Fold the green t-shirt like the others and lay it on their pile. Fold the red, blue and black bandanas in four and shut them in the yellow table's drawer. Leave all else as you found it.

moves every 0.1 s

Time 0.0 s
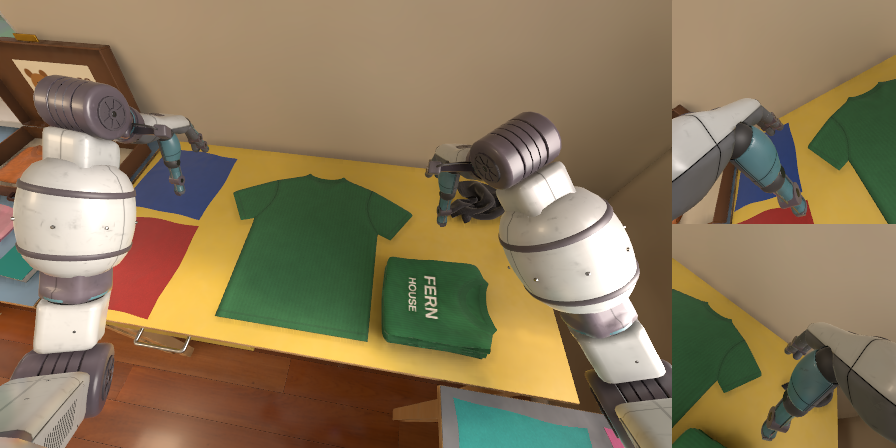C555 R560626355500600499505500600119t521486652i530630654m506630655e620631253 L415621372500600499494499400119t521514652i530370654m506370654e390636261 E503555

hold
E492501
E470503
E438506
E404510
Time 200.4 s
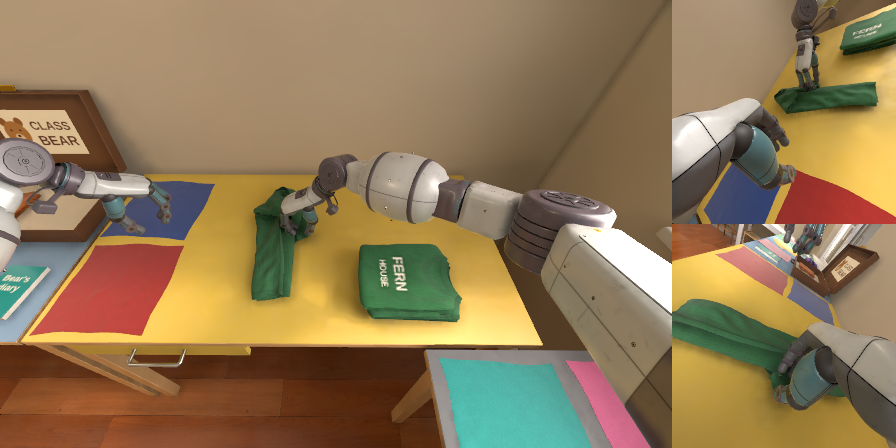C548 R474668389500600500401500517024t521536654i530581655m506580655e587589320 L386634365500600500429500429036t522470653i530414655m506414654e348602241 E500548

hold
hold
R500501500
Rm500501500
Rt500505500i500496500m500496500
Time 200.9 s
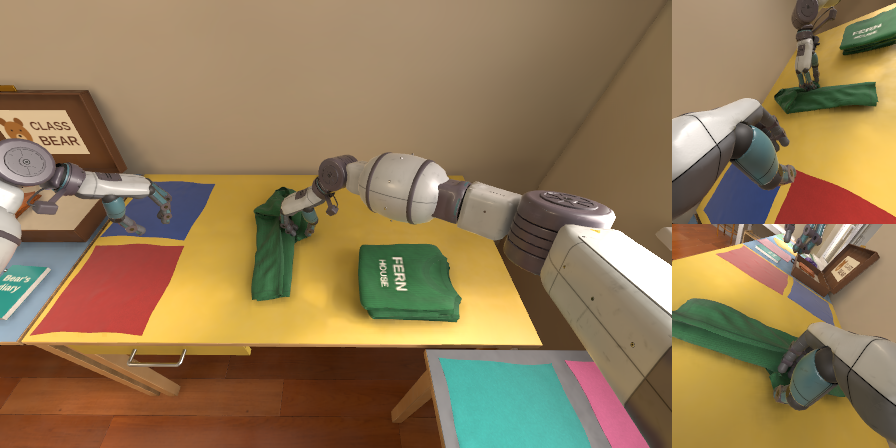C548 R474668389500600500401500517024t521536654i530581655m506580655e587589320 L386634366500600500429500429036t522470653i530414655m506414654e348602241 E500548

Rt500506500i500495500m500495500
Rt500506500i500494500m500495500
Rt500506500i500494500m500494500
Rt500505500i500494500m500494500
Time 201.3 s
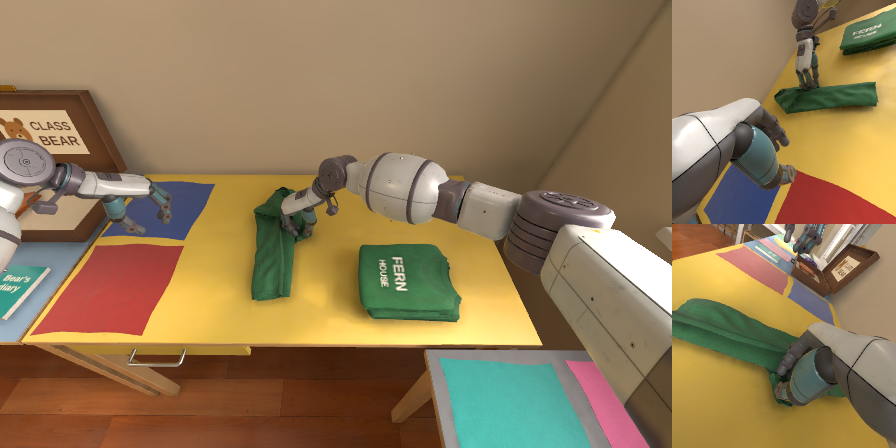C548 R474668389500600500401500517011t521542654i530574655m506574655e587589320 L386634366500600500429500429036t522470653i530414655m506414654e348602241 E500548

Rt500505500i500494500m500494500
Rt500505500i500494500m500494500
Rt500506500i500494500m500494500
Rt500506499i500493499m500494499
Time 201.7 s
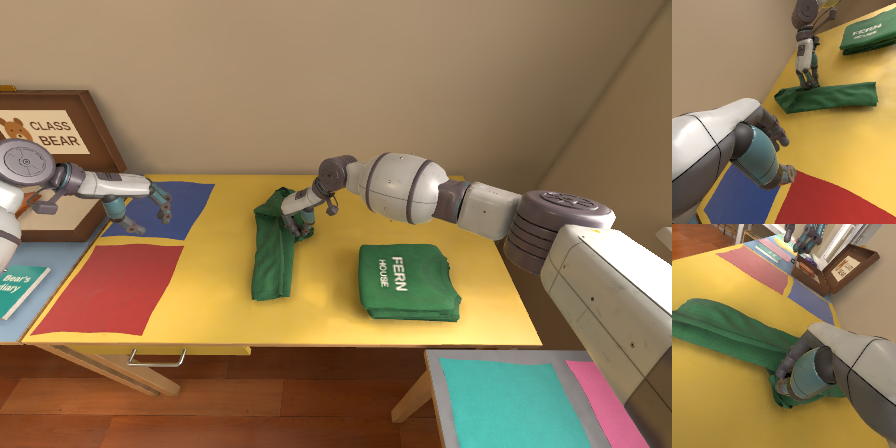C548 R474668389500600500401500517000t521549654i530567655m506567655e587589320 L386634366500600500429500429036t522470653i530414655m506414654e348602241 E500548

Rt500506499i500493499m500494499
Rt501508498i500494498m500497499
Rt502520493i499487495m501495497
Rt504532486i498479490m501491495
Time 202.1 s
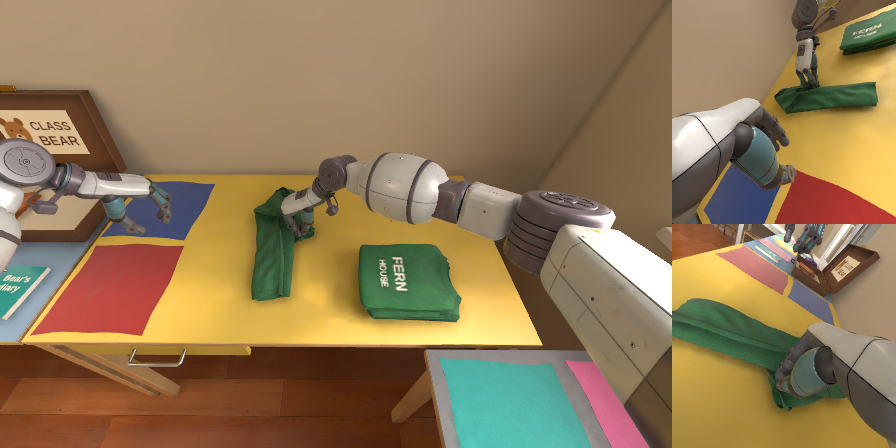C548 R474668389500600500401500517000t520552653i530564655m506562654e587589320 L386634366500600500429500429036t522470653i530414655m506414654e348602241 E500548

Rt505534484i498477489m501491495
hold
hold
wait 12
R502489500500501500500
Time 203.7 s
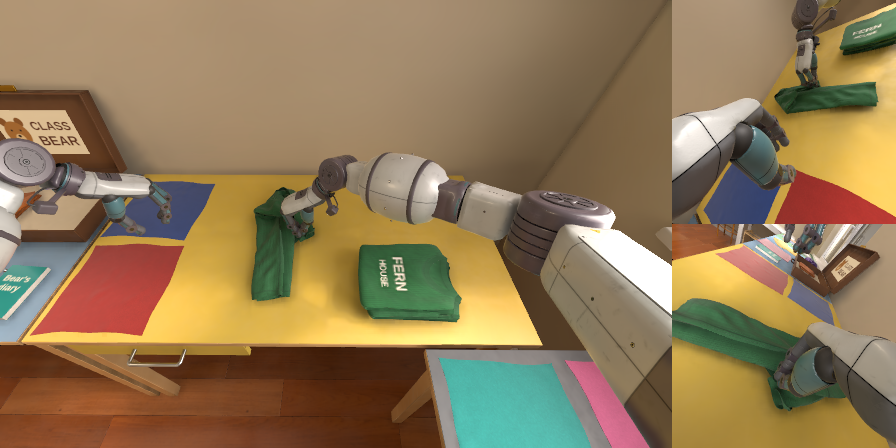C548 R474668389500600500401500517000t520555653i531563655m507561653e587589320 L386634366500600500429500429036t522470653i530414655m506414654e348602241 E500548

R503478499500502500500
R505471499501503500500
R506473497500504501500m500491495
R509474496500505502500
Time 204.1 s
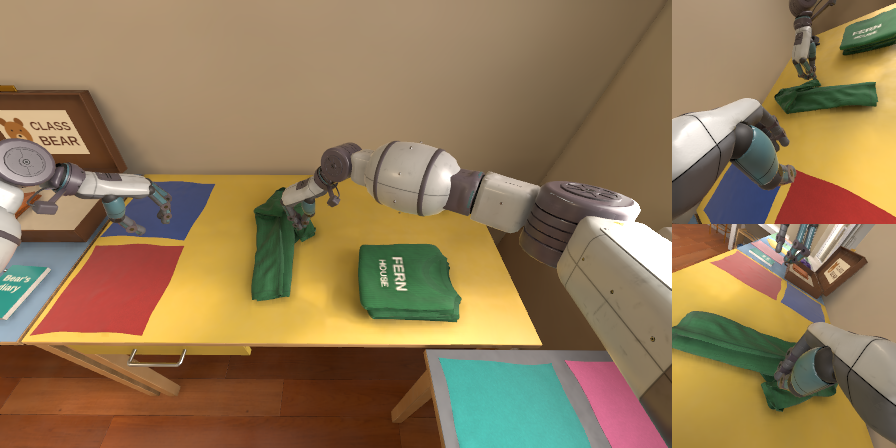C548 R476657388499600500402499522000t520555653i531563655m506561653e592584321 L386634366500600500429500429036t522470653i530414655m506414654e348602241 E500548

R511474496500505503500e523487497
R513475495501505503500t501497501i498501500m500504502
R514476493501505503500
R516477492501505503500m500503501
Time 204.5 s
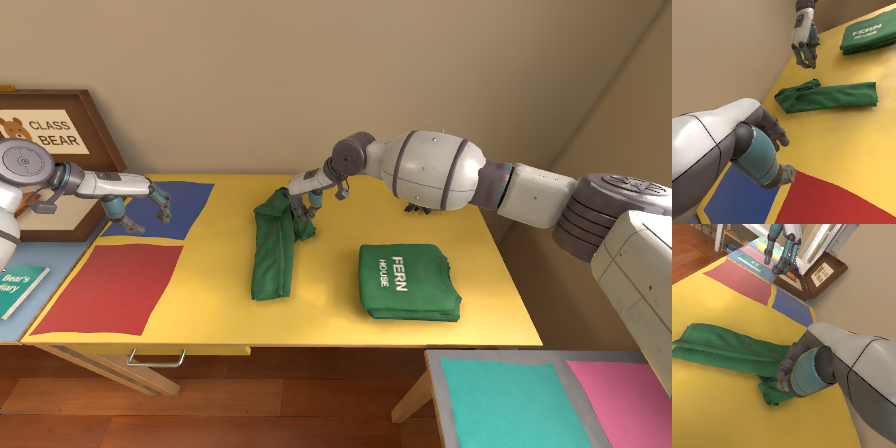C548 R482647385495600502404495529000t520552653i530566655m506564655e602579318 L386634365500600500429500429036t522470653i530414655m506414654e348602241 E500548

R516480492500505503500t502502499i500497498m500501500
R514485494500504503500t502504498i500496498m500499499
R510491496t502505498i500495498
R505496498500501501500t502504499
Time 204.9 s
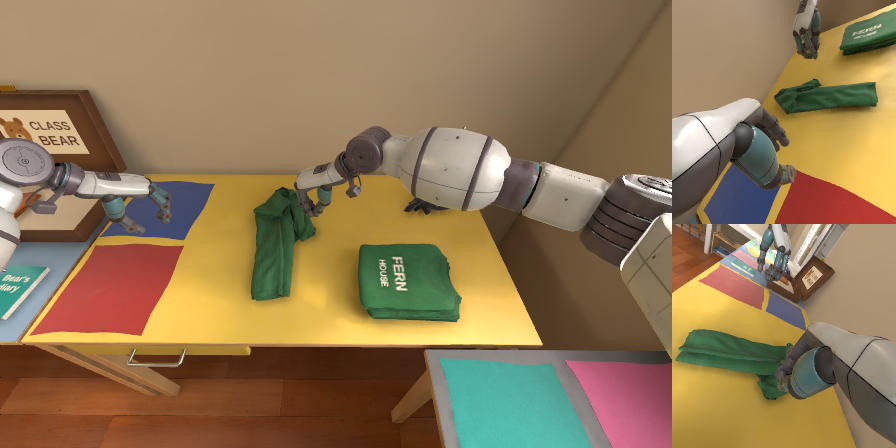C548 R487641383492600503406491533000t520553653i530565655m505564654e610577315 L386634365500600500429500429036t522470653i530414655m506414654e348602241 E500548

R501499499t501502499i500497499
Ri500498499
Rt501502499
hold
R498502502500502499500t501500500i499500500m500502500
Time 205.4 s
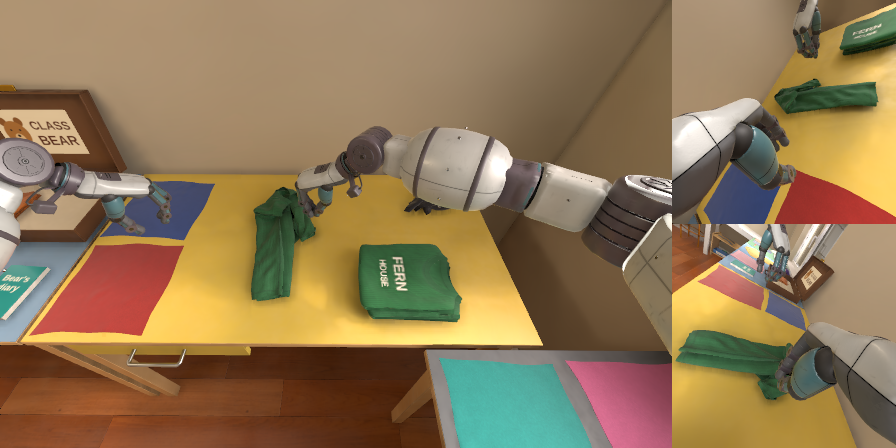C548 R487641383492600503406491534000t520552652i530565654m505564654e611577315 L386634365500600500429500429036t522470653i530414655m506414654e348601241 E500548

R493506506499507499500t501491501i500509501m500510501e492497505
R489510509499511498500t501481501i501517501m500517502
R489511510499513498500t501479500i500517500m500514500
R490512509499513498500t500486500i500513500m500513500 L500501500
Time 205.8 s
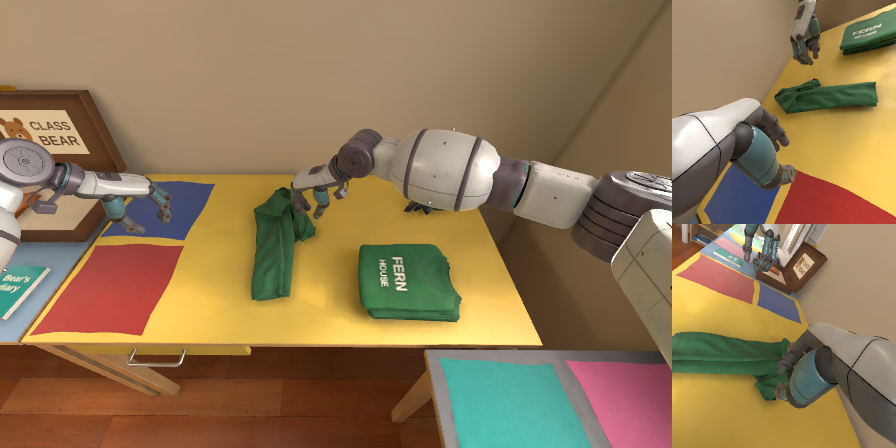C548 R483644386494600502411494545023t521536653i531580655m505578655e607577317 L386634365500600500429500429036t522470653i530414655m506414654e348602241 E500548

R491512509499513498500t500494500
R491513508499513498500
R491514507499513498500i499500499
R493516506499514498500
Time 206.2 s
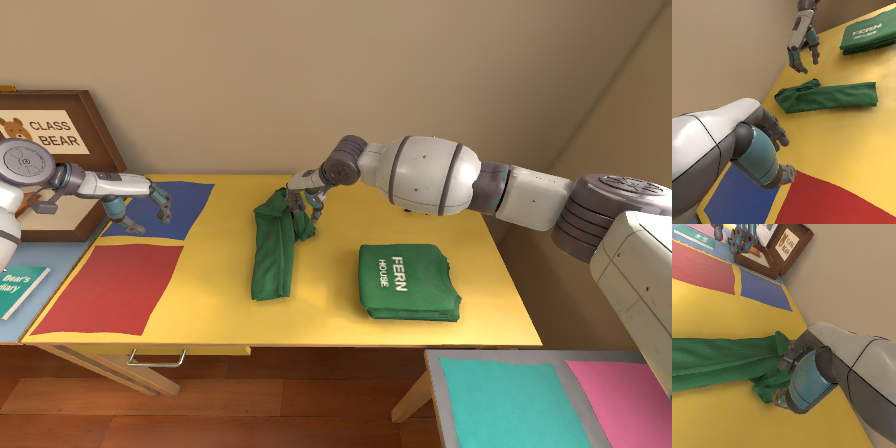C548 R480650389497600501421498561036t521530653i530586655m505586655e601580319 L386634365500600500429500429036t522470653i530414655m506414654e348602241 E500548

R494516506499514498500e487508503
R495516504500513498500
R496516503500511499500
R497517501500510500500
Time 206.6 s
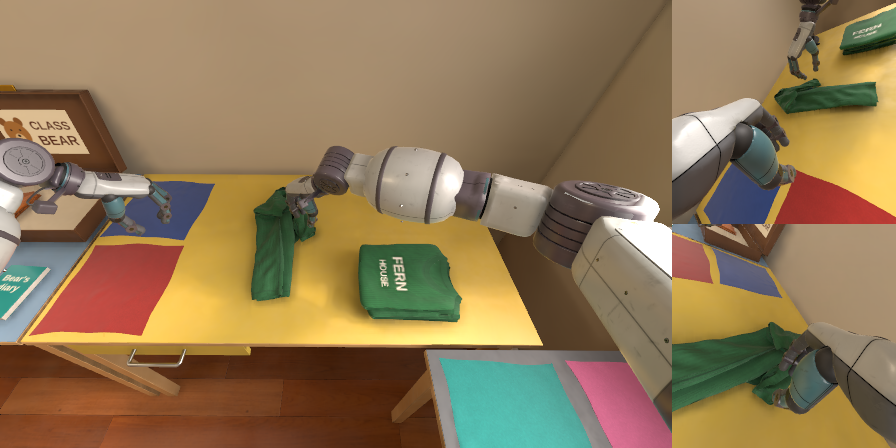C548 R478656391500600499433500574036t521530653i529586654m505586655e596584319 L386634365500600500429500429036t522470653i530414655m506414654e348602241 E500548

R498517502501510500500
R499518502501508499500
R499519501501505500500
R499518500500502500500
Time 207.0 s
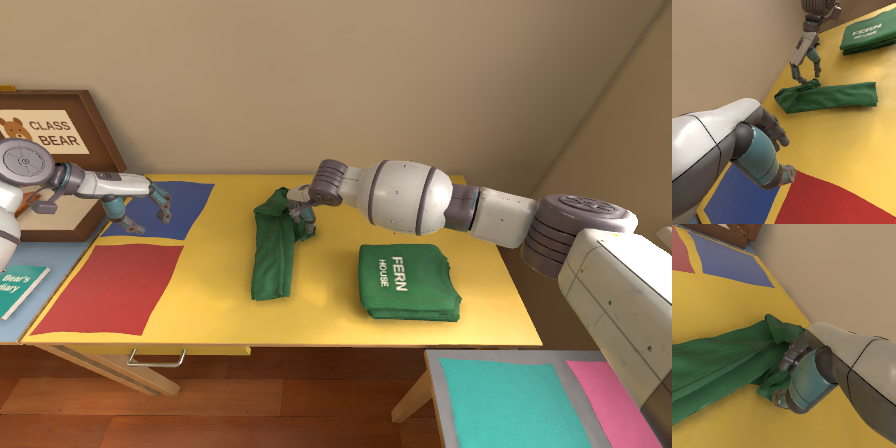C548 R477663392500600500442500581036t521530653i529586654m505586655e593589318 L386634365500600500429500429036t522470653i530414655m506414654e348602241 E500548

R500518499e496506498
R500515499e497504499
R501511500e498503499
R500507500
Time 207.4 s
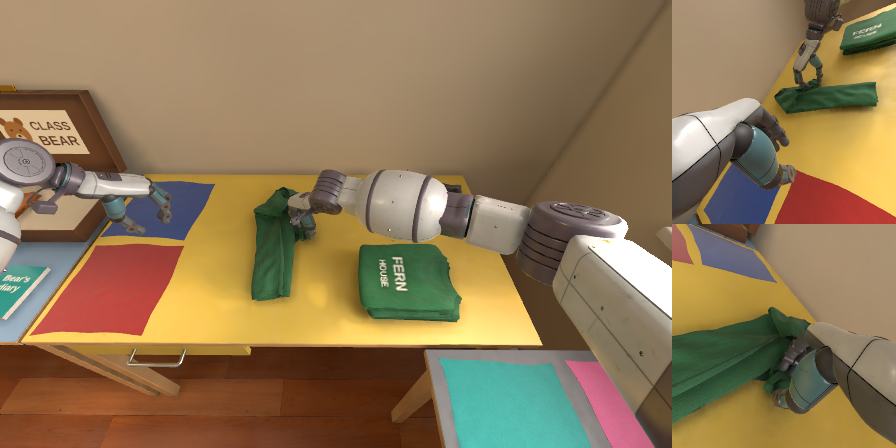C548 R477669392500600500442500581035t521530653i529586654m505586655e592592317 L386634365500600500429500429036t522470653i530414655m506414654e348602241 E500548

hold
Ri501500501
R501504500m501500500
Ri501501501
Rt501502500i500499500m500499500
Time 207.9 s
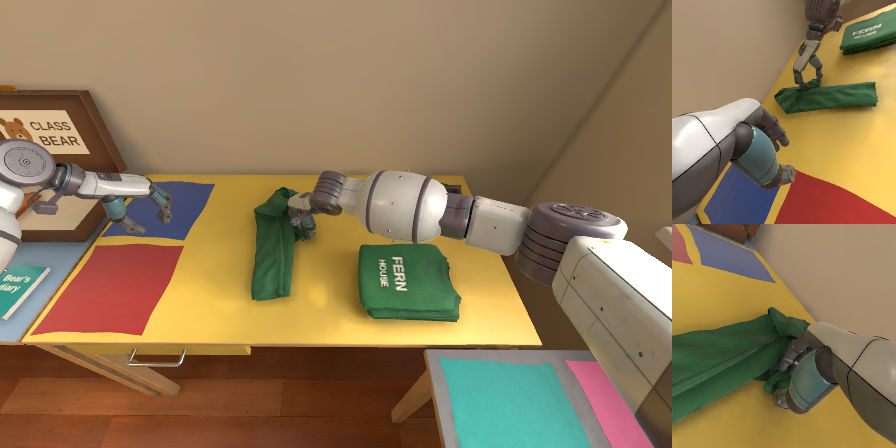C548 R477670392499600500442499582035t521530653i530585655m506585654e592592317 L386634366500600500429500429036t522470653i530414655m506414654e348602242 E500548

Rt501506500i500495500m500496500
hold
Rt500505500i500495500m500496500
Rt500504500i500494500m500496500
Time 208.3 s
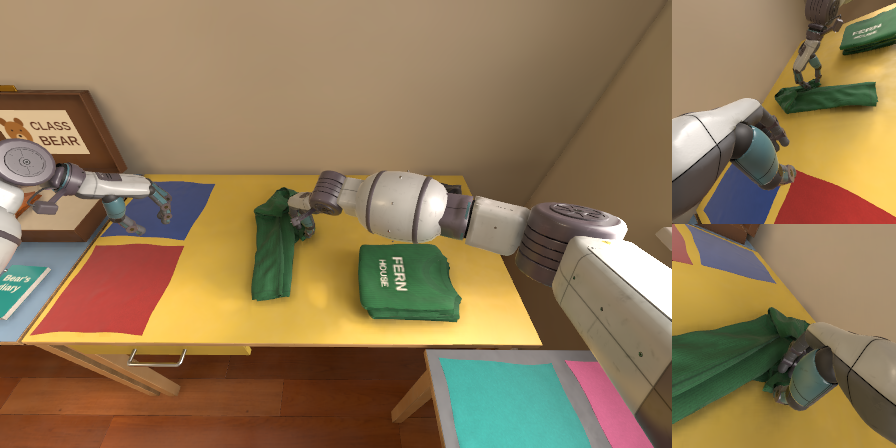C548 R477670392499600501442499582024t522536653i530580655m506581654e592592317 L386634366500600500429500429036t522470653i530414655m506414654e348602242 E500548

Rt500504500i500494500m500496500
Rt500504500i500494500m500496501
Rt499504500i500493500m500496501
Rt499505500i500493499m500495500
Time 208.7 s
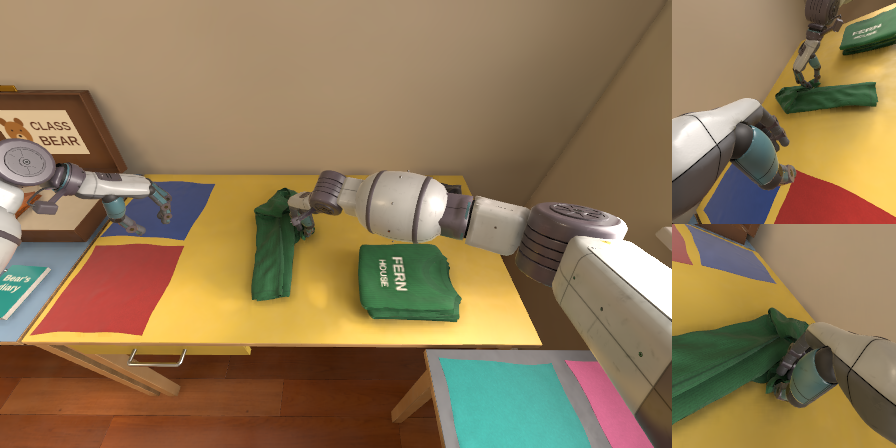C548 R477669392499600501442499582014t521540653i530574655m506576655e592592317 L386634366500600500429500429036t522470653i530414655m506414654e348602242 E500548

Rt500505500i500492499m500494500
Rt500505500i500493500m500494500
Rt500506500i500494500m500495500
Rt500506499i500493499m500494499
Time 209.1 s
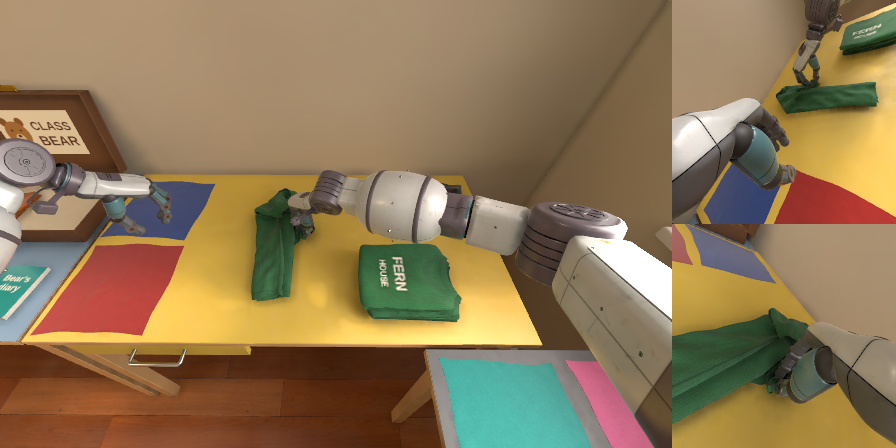C548 R477669392499600500442499582003t521545654i530568656m506570655e592592317 L386634366500600500429500429036t522470653i530414655m506414654e348602242 E500548

Rt500507500i500497499m500494500
Rt500503499m500494500
Rt500504499i499497499m500499499
Rt501517494i499487496m500494497
Rt503529489i499479492m501491495
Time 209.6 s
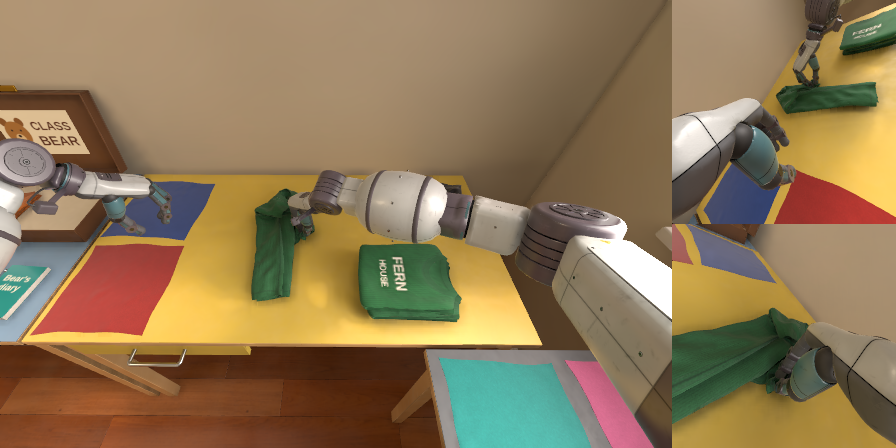C548 R477670392500600500442499581000t521546654i530566655m506567655e592592317 L386634366500600500429500429036t522470653i530414655m506414654e348602242 E500548

Rt504538484i498474489m501487494
hold
Ri495477489
Rt505537483
Ri497476488
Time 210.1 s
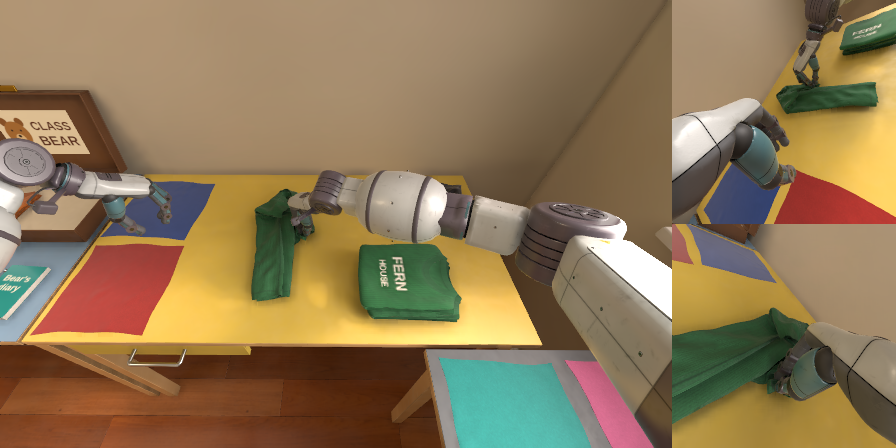C548 R477670392500600500442500581000t521547654i531564655m506566654e592592317 L386634366500600500429500429036t522470653i530414655m506414654e348602242 E500548

hold
hold
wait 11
R501502499
R501494498500499500500
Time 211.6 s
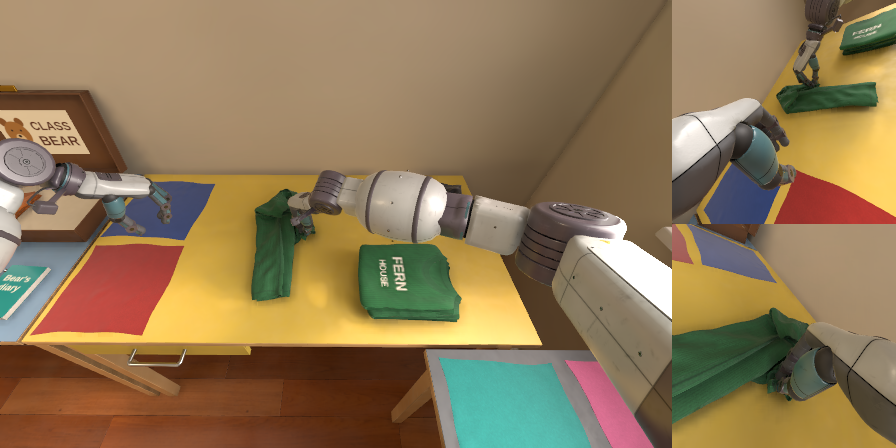C548 R477670392500600500442500581000t519548654i529565655m506566654e592592317 L386634366500600500429500429036t522470653i530414655m506414654e348602242 E500548

R502483498500498500500
R503475498500497500500
R504472497500496500500
R504474494500495500500e512484502
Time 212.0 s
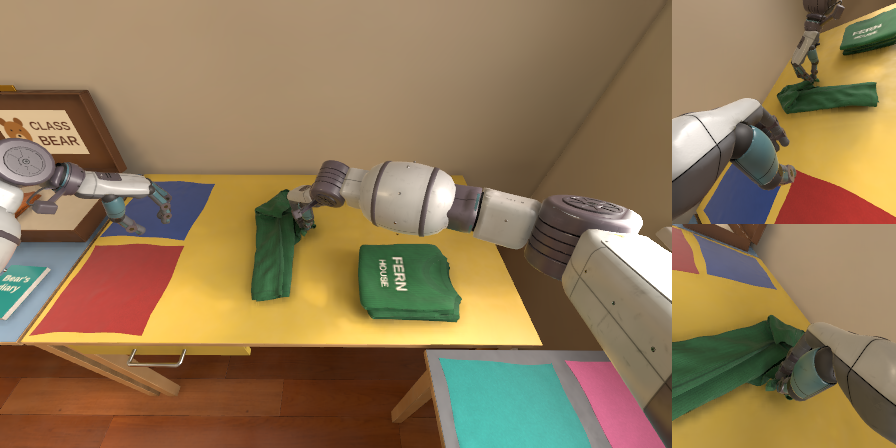C548 R478661391500600501439499579000t519548654i529565655m506566654e595588318 L386634366500600500429500429036t522470653i530414655m506414654e348602241 E500548

R506474494501494501500e515483501
R507475494502493502500e517484499
R508476492501493502500
R510476492501493502500
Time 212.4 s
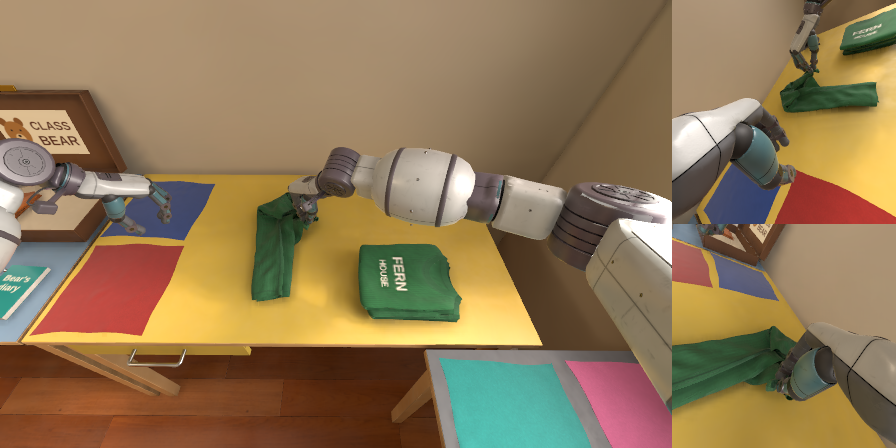C548 R481651388498600503432496573000t519548654i529565655m506565654e602582317 L386634366500600500429500429036t522470653i530414655m506414654e348602241 E500548

R510476491502493502500
R511478490502493502500
R511479490501493502500
R510484493501495502500
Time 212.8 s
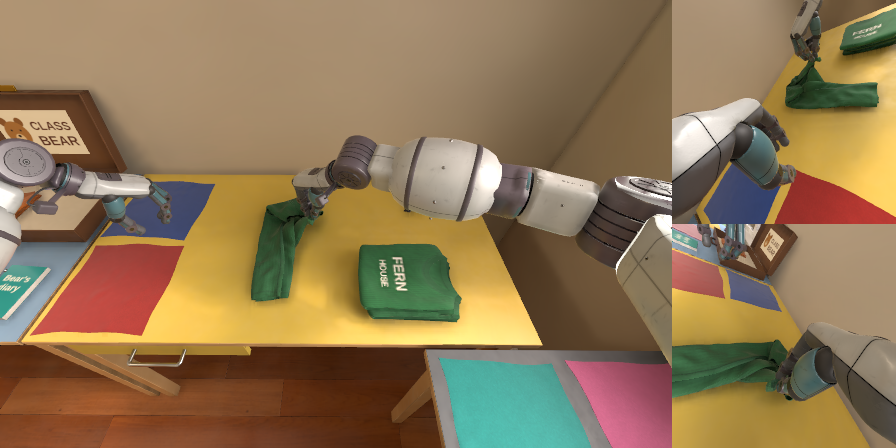C548 R485642385495600505425492566000t519548654i529565655m506565654e610578315 L386634366500600500429500429036t522470653i530414655m506414654e348602241 E500548

R507489495501496501500
R503496497
hold
hold
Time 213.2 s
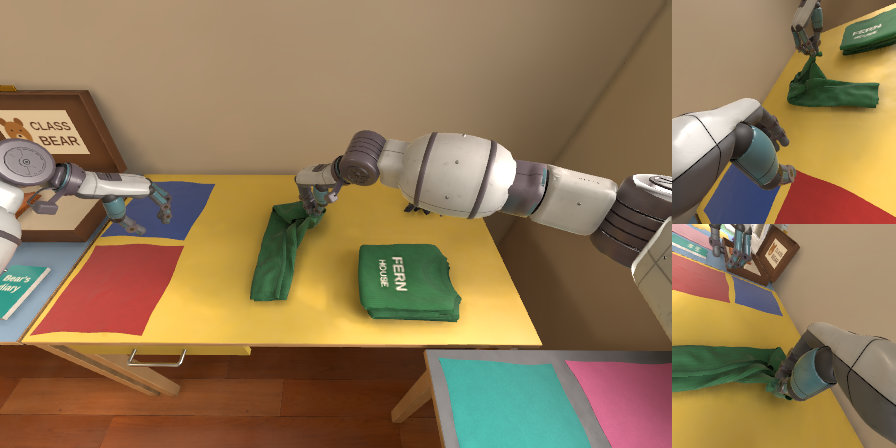C548 R487639383493600506423491563000t519548654i529565655m506565654e613576314 L386634366500600500429500429036t522470653i530414655m506414654e348602241 E500548

hold
hold
hold
hold
R495482498501498503500e503492501
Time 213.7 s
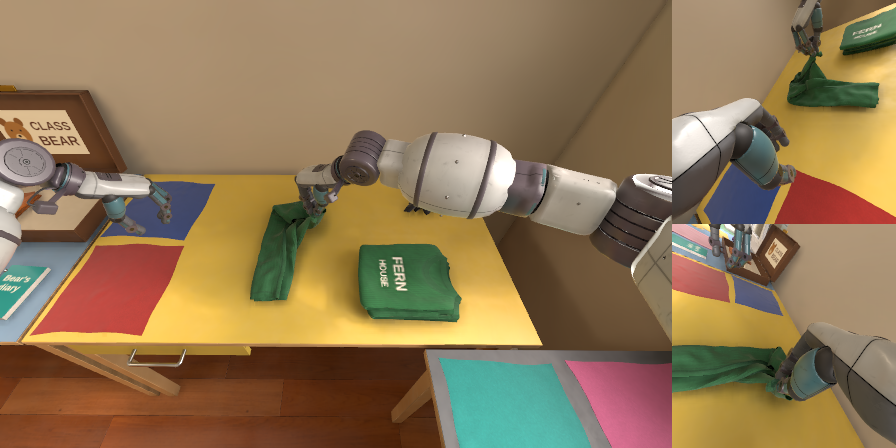C548 R486639383493600506423491563000t519548654i529565655m506565654e613576314 L386634366500600500429500429036t522470653i530414655m506414654e348602241 E500548

R489464497503495505500e505486502
R487452496504494506500e505483502
R486455495504494506500e505486501
R487455496504494507500e504486501
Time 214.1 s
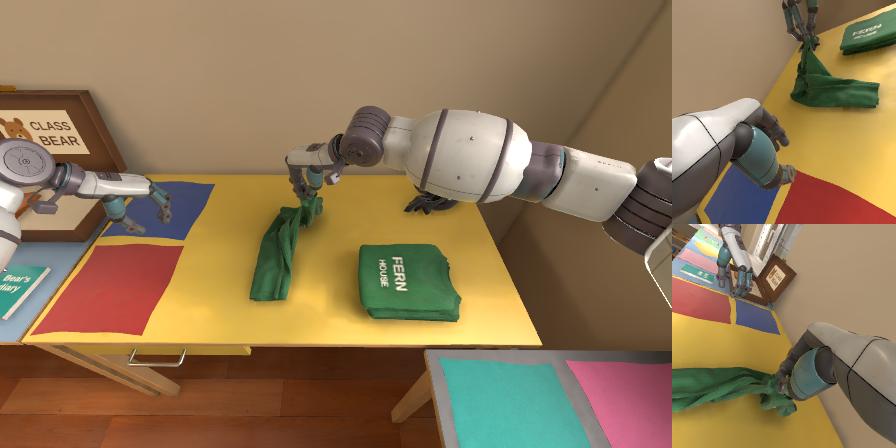C548 R481621382484598511420481556000t519548654i529565655m506565654e615570315 L386634366500600500429500429036t522470653i530414655m506414654e348602242 E500548

R488456497504494507500e504486501
R489454497504494507500
R490455497504494506500
R491454498504493507500
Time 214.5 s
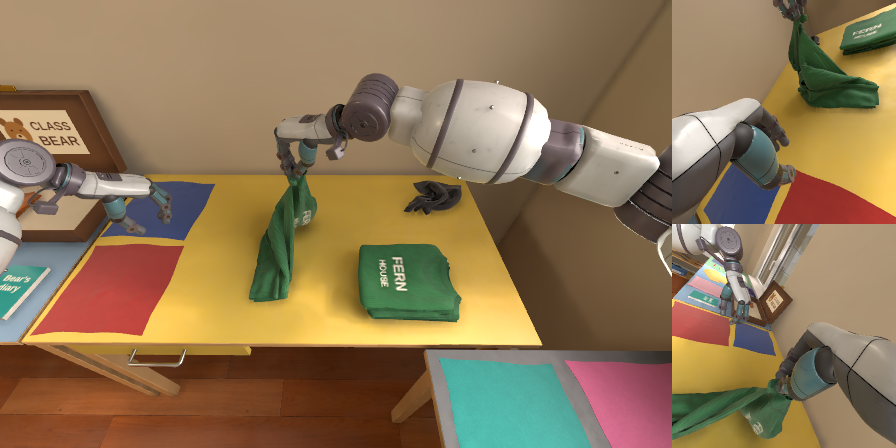C548 R476602381474596515417471548000t519548654i529565655m506565654e616565315 L386634366500600500429500429036t522470653i530414655m506414654e348602241 E500548

R492454498504494507500e504486501
R494453499504495508500e504487500
R494453499504496508500e504489500
R495454500504496509500e504492499
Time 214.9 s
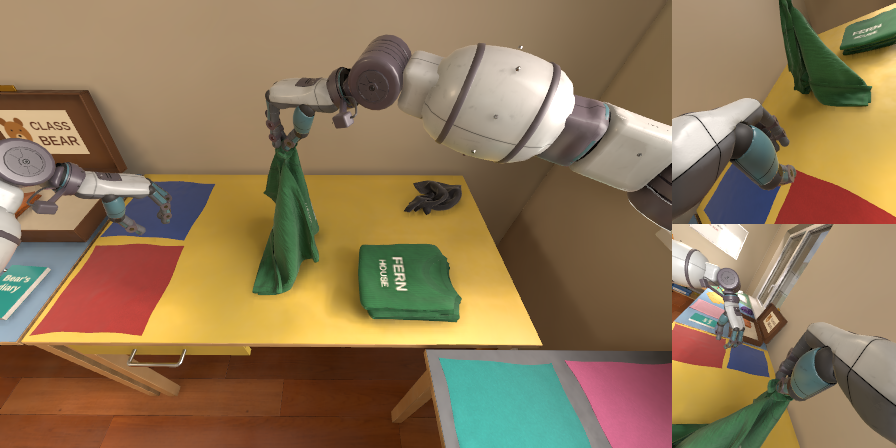C548 R473583380463591518418459540000t519548654i529565655m506565654e617560315 L386634365500600500429500429036t522470653i530414655m506414654e348601241 E500548

R494455500503496509500e502493500
R494454500503496509500e501494500
R494454500504496509500e500494501
R495454500504496509500e500495501
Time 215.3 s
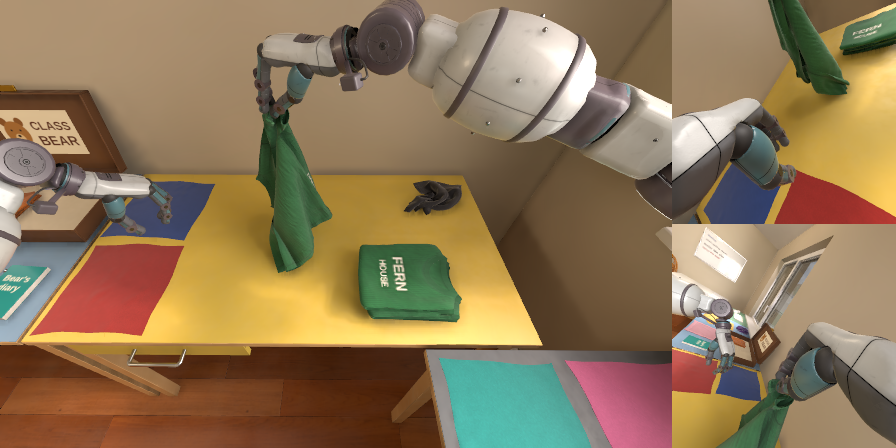C548 R470564380451585520422447534000t519548654i529565655m506565654e618557315 L386634365500600500429500429036t522470653i530414655m506414654e348602241 E500548

R496454499504496509500e499496501
R497454499504496509500e499497501
R497455500503496509500e497499502
R497454500503496509500e495500503
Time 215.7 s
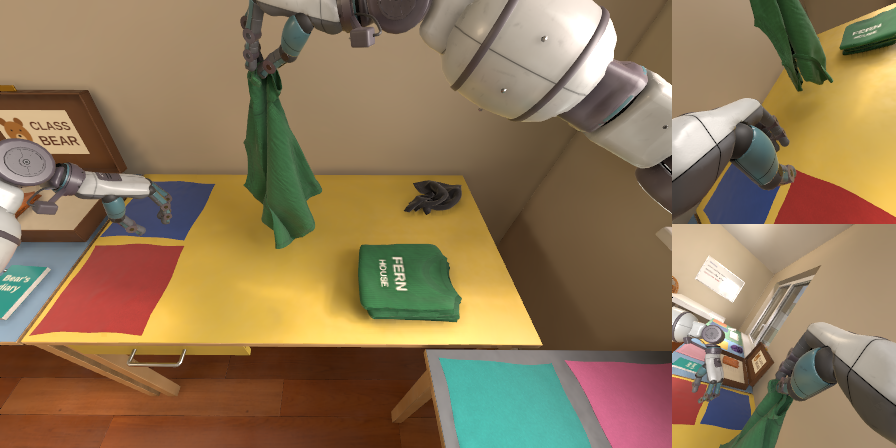C548 R468545380440577521427437527000t519548654i529565655m506565654e617555316 L386634365500600500429500429036t522470653i530414655m506414654e348602241 E500548

R498455500504496509500e495500503
R499465500503497507500
R500477500502498505500
R500488500
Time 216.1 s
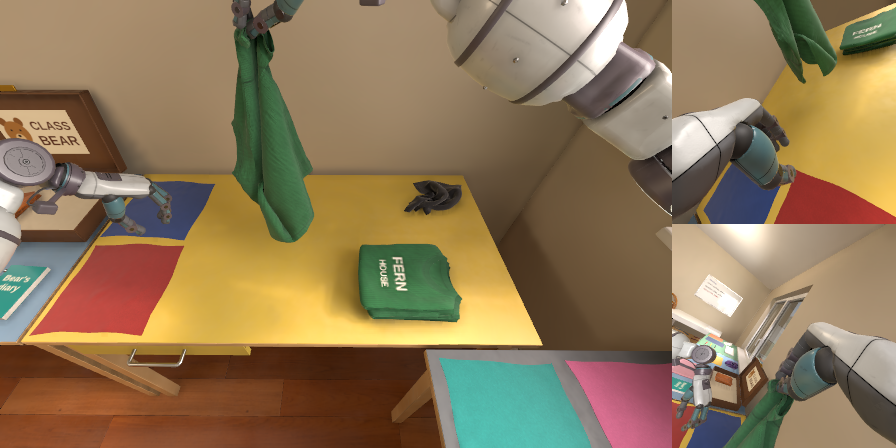C548 R467532380433571522432430521000t519548654i529565655m506565654e615555317 L386634365500600500429500429036t522470653i530414655m506414654e348602241 E500548

hold
hold
R500500500500500501500
hold
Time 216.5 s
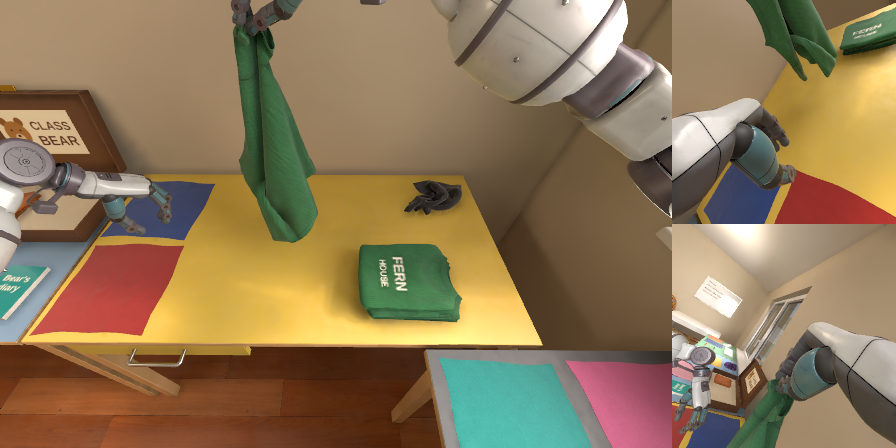C548 R467532380432571521433429521000t519548654i529565655m506565654e615555317 L386634365500600500429500429036t522470653i530414655m506414654e348602241 E500548

hold
hold
hold
hold
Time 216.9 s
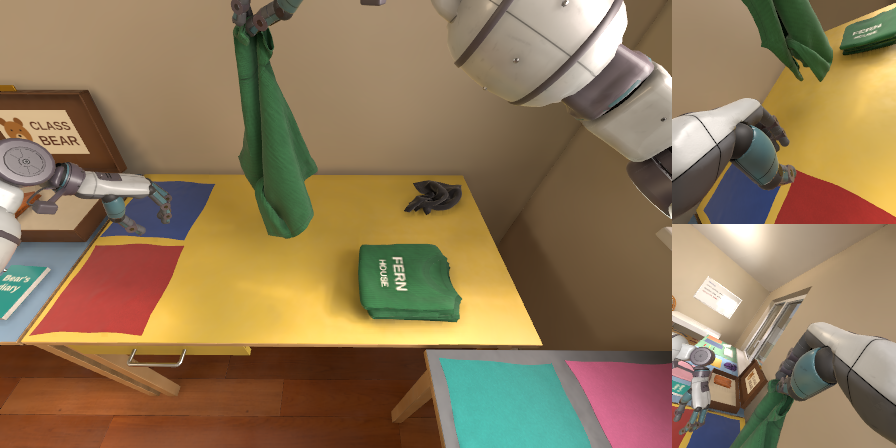C548 R467532380432570521433429521000t519548654i529565655m506565654e615556317 L386634365500600500429500429036t522470653i530414655m506414654e348602241 E500548

hold
hold
hold
hold
